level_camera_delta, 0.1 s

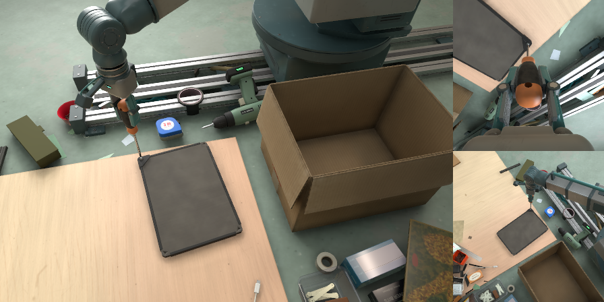R -234 592 585, 0 100 0, -87 0 49, 31. Base. Camera 785, 0 78 63, 100 -1 0

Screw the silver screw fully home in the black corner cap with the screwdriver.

R499500498500435500494 B500500500
